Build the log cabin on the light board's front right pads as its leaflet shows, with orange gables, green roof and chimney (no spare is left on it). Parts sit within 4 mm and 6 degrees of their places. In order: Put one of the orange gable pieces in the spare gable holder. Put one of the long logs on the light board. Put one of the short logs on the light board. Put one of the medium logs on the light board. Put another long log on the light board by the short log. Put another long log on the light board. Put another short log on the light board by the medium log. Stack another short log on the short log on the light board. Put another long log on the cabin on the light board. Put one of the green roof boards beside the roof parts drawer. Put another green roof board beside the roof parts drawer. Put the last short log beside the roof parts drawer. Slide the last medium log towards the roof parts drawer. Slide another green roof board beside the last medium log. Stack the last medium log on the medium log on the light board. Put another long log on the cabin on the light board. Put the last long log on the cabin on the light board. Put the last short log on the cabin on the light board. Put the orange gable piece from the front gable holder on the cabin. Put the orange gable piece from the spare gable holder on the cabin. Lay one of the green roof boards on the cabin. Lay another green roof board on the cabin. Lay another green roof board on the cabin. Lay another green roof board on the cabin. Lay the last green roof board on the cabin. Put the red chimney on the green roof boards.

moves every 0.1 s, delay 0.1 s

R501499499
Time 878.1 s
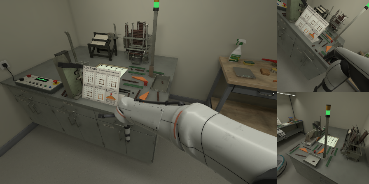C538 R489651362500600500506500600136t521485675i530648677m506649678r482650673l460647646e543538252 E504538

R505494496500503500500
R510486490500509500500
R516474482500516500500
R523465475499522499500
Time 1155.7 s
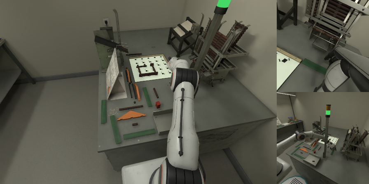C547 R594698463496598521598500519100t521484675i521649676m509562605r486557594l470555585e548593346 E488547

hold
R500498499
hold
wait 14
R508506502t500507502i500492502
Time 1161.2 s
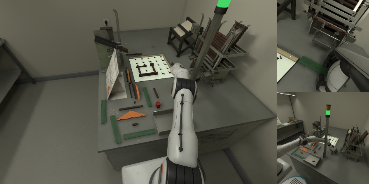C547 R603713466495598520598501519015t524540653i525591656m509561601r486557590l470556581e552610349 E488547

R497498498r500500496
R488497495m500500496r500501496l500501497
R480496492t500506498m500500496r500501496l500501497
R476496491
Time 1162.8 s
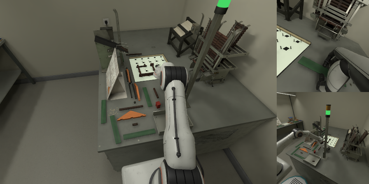C547 R567712454496598520598500519016t524540654i525591657m509564589r485561580l469560572e535590346 E488547

R476501491499501500500
R477501492
R482501494500500500500
R490500496
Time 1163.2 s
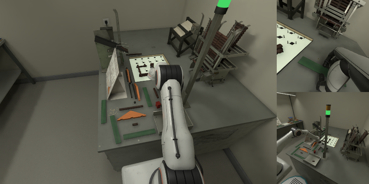C547 R558713451496598520598500518016t524540654i525591657m509564589r485561580l469560572e531589345 E488547

hold
hold
hold
Rt500504499i500496498
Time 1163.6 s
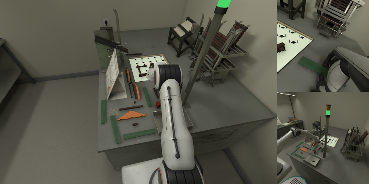C547 R557713451496598520598500519016t524540654i525591657m509564589r485561580l469560572e530588345 E488547

Rt500501500i500499500
Rt500499500i500501500
Rt500498500i500501500
Rt500498500i500502500
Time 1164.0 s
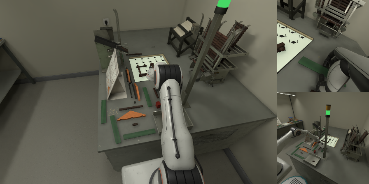C547 R557713451496598520598500519018t524539655i524592657m509564589r485561580l469560572e530588345 E488547

Rt500497500i500503500
Rt499494500i499508500m500499504r500499502l500499502
Rt499496500m500498509r500500505l501497507
Rt500498500i499504500m500497511r500498505l500498505
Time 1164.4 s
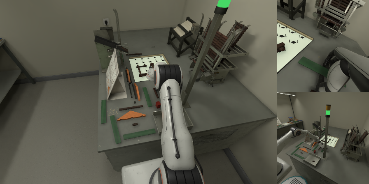C547 R557713451496598520598500519025t523534655i524598657m509563591r485560581l468559573e530588345 E488547

Rm500499510r500497509l501498507
Rm500500507l501499506
Rr500501505
R500497499m500500503r500500503
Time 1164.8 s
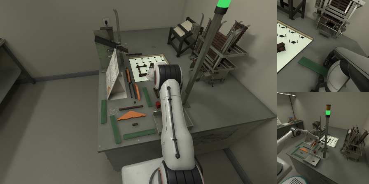C547 R557713451496598520598500519026t524533655i523600657m509562603r486557590l469556582e530588345 E488547

R500490499r500500503l501499502
R500482499m500500501r500499502
R498479497498500500500r500499502
R494481495495500499500
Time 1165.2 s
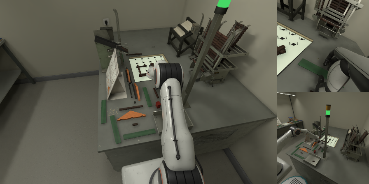C547 R556707450496598519598500519026t524533655i523600657m509562605r486557593l470555585e530584343 E488547

R486488490491499498500
R478493485486498497500
R471498480481498496500
R468501478479498496500
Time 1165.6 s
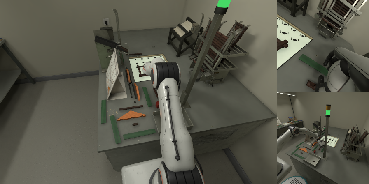C547 R550703445499600504598500520026t524533655i523600657m509562605r486557594l470555585e527584343 E488547

R473504480482498497500
R483505486488498498500
R492504492494499499500
hold
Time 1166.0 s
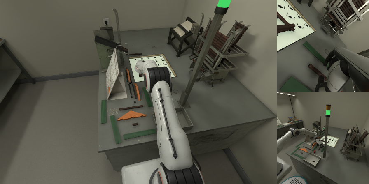C547 R540705437504598482597500523026t524533655i523600657m509562605r486557594l470555585e520592345 E488547

hold
hold
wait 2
R501499500
hold
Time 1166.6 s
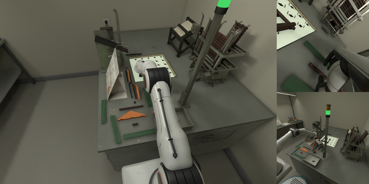C547 R540705436504598481597500523026t524533655i523600657m509562605r486557594l470555585e520593346 E488547

R501500499
hold
hold
Rt501505500i501495500
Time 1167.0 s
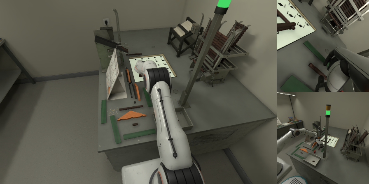C547 R540706436504598481597500523026t524533655i523600657m509562605r486557594l470555585e520593346 E488547

Rt501506500i501494500
hold
Rt500502499i500498499m500500499r500500499l500501499
Rt499497500m500501500r500501500l500501500
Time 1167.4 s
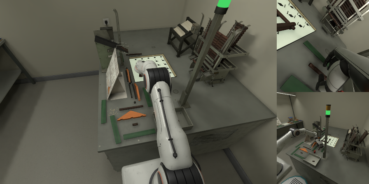C547 R540706437504598481597500523018t525539655i524594657m509562605r486557594l470555585e520593346 E488547

Rt499497500i500499500
Rt499500500i501497500m500500499r500500499l500500499
Rt500501500i500500501m500500501r500499500l501500500
R500501499t501503500
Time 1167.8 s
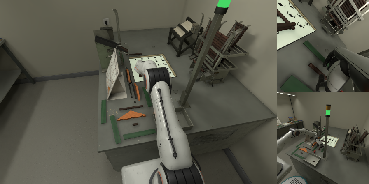C547 R540706437504598481597500523019t524537654i525593656m509562605r486557593l469556584e520593346 E488547

R499507498i499501500m500500501r500500501
R498512497
R499514498500501500500t500501500
R500511499
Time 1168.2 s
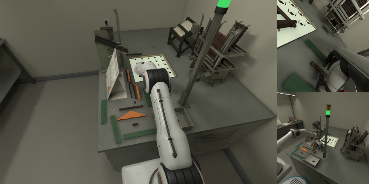C547 R540709436504598481597500523017t524539655i524594657m509562606r486557594l470556585e520594346 E488547

R500508499500500500500
R500504499
R500501500
hold
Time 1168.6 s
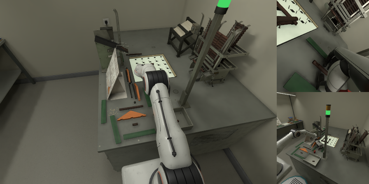C547 R539713436504598480598500522017t524540655i524594657m509562606r486557594l470556585e520597347 E488547

hold
Ri500499500
Rt500504500i501495500
hold
Rt500504500i501495500
Rt500503500i500495500
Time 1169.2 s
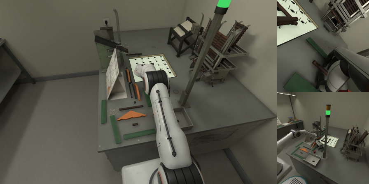C547 R539713436504598481598500522012t524542655i525590657m509562605r486557594l470556585e520598347 E488547

Ri500495500
Rt500502500i500495500
Rt500503500i501495500
Rt500504500i501495500
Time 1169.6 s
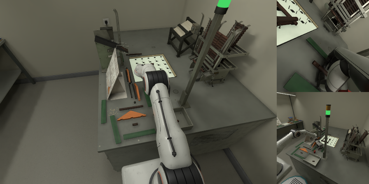C547 R539713436504598481598500522006t525546655i525584657m509562605r486557594l470556585e520598347 E488547

Rt500504500i501495500
Rt500500499i500499499
Rt500503498i500497498m500500498r500500498l500500498
Rt501506497i501494497m500499495r500500496l500500496
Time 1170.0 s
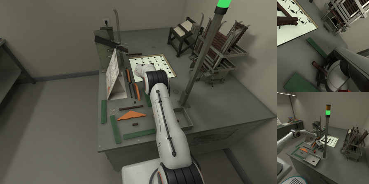C547 R539713436504598481598500522003t524547655i526582657m509562605r486557594l470556585e519598347 E488547

Rt501507497i501494497r500500496l501500496
Rt501508497i501493497m500500495r500500496l501501496
Ri501493497m500500495r500500496l501501496
Rr500500496
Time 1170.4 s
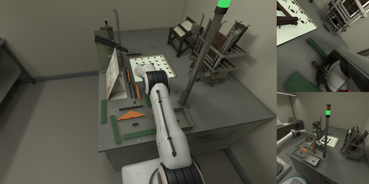C547 R539713436504598481598500522001t524548654i526581656m509561600r486557590l470556580e520598347 E488547

Rm500500496r500501496l500501497
Rm500500496r500501496l500501497
hold
Rm500500496r499501496l500501497
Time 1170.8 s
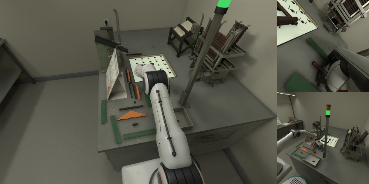C547 R539713436504598481598500522001t524548654i526580656m509561594r486557584l470558576e520598347 E488547

R501493499
R501485499m500501497r499501497l500501498
R500472503502500500500m500502498r500502498
R499462508504500501500
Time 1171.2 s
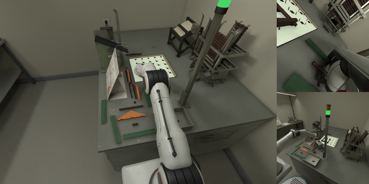C547 R540710436504598481597500522002t524548654i526580656m509562591r486558581l469559573e520596347 E488547

R498451514506500501500
R498445518508501501500m500501499r499502499l500500499
R497443519509500502500
R497447517509500502500
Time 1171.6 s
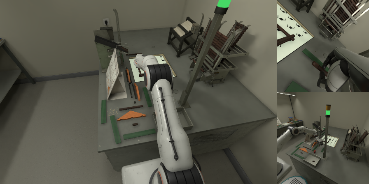C547 R539690443503599490598500522002t524548654i526580656m509563589r486560580l469559573e520585343 E488547

R498457514508500501500
R499470510506500501500
R500483505
R500494501501500500500
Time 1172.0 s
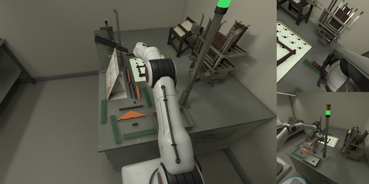C547 R537671450500600502598499522003t524548654i526580656m509564589r485561579l468559572e521577339 E488547

R500499499
hold
hold
hold
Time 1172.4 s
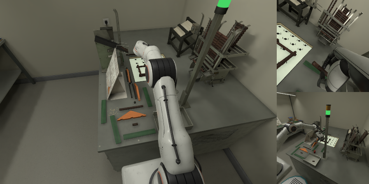C547 R537670450500600503598499522003t524548654i526580656m509564589r485561579l468559572e521577338 E488547

B500501500
B498507497
B495516493
B491526488
B488535484
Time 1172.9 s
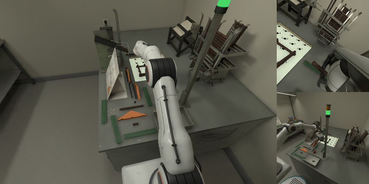C548 R537670450500600502598499522003t524548654i526580656m509564589r485561579l468559572e519577337 E488547

B486543480
B485550477
B483556475
B482560473
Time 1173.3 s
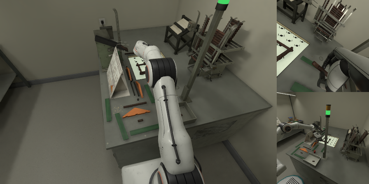C547 R537670450500600502598499522003t524548654i526580656m509564589r485561579l468559572e521577338 E488547

B481562472
B480564471
B480563471
B482560472
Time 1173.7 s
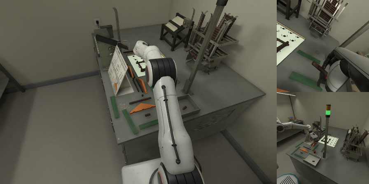C547 R537670450500600502598499522003t524548654i526580656m509564589r485561579l468559572e521577338 E488547

B483558474
B484552477
B486545479
B488536483
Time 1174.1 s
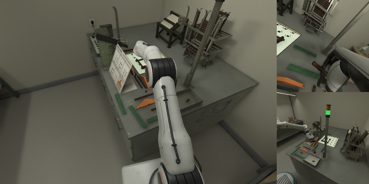C547 R538670450501600503598499522003t524548654i526580656m509564589r485561579l468559572e520577338 E488547

B491528487
B494518492
B497508496
B499506494
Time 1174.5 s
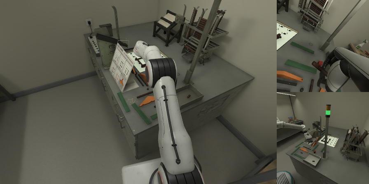C547 R538670451501600503598499522003t524548654i526580656m509564589r485561579l468559572e522577339 E488547

B499514486
B498526474
B497537462
B497547453
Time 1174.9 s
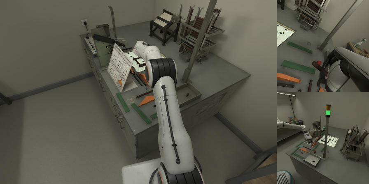C548 R537670450500600502598499522003t524548654i526580656m509564589r485561579l468559572e520577338 E488547

B497554445
B497560439
B497563435
B497564434
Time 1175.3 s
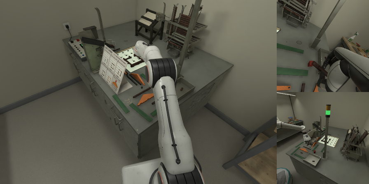C547 R537670450500600502598499522003t524548654i526580656m509564589r485561579l468559572e521577338 E488547

B497563436
B497559440
B498553444
B498545453
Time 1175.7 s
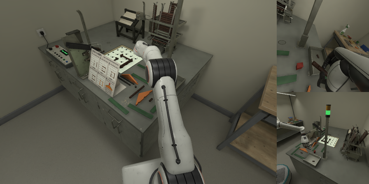C547 R537670450500600503598499522003t524548654i526580656m509564589r485561579l468559572e521577339 E488547

B497536462
B498525474
B499513486
B500507493
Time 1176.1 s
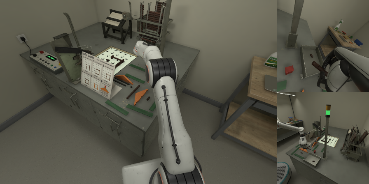C547 R538670451500600503598499522003t524548654i526580656m509564589r485561579l468559572e522577338 E488547

B501510490
B504521480
B506532469
B508542460
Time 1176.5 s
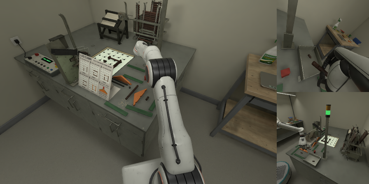C547 R537670450500600503598499522003t524548654i526580656m509564589r485561579l468559572e519577338 E488547

B510550451
B512557444
B513561440
B514563438
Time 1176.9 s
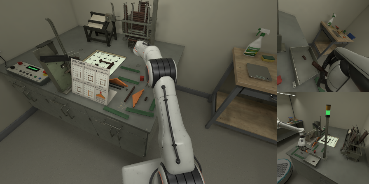C547 R537670450500600503598499522003t524548654i526580656m509564589r485561579l468559572e521577338 E488547

B514563438
B514562439
B513559441
B511552448
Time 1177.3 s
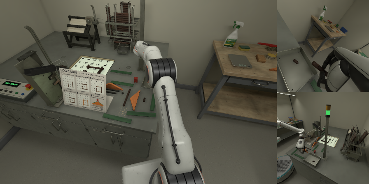C547 R537670450500600503598499522003t524548654i526580656m509564589r485561579l468559572e520577339 E488547

B509545455
B507536464
B505526474
B503515485
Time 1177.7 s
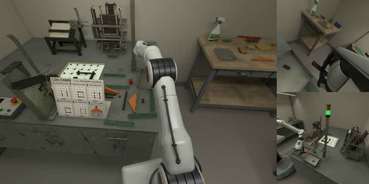C547 R538670450500600503598499522003t524548654i526580656m509564589r485561579l468559572e522577338 E488547

B501506495
B501505498
B502512497
B504521495
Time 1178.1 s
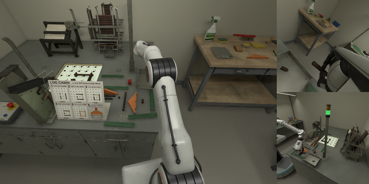C547 R537670450500600503598499522003t524548654i526580656m509564589r485561579l468559572e521577338 E488547

B505529493
B507535491
B508541489
B509547487
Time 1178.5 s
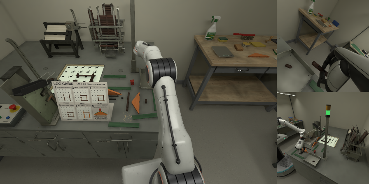C547 R537670450500600503598499522003t524548654i526580656m509564589r485561579l468559572e521577338 E488547

B510552486
B511557485
B512562484
R500499499 B513565482
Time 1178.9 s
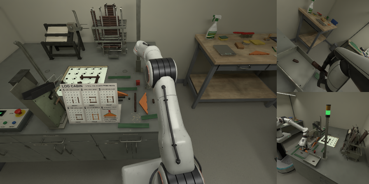C547 R537670450500600503598499522003t524548654i526580656m509564589r485561579l468559572e521577338 E488547

B514567482
B514569482
B514570481
B514569481
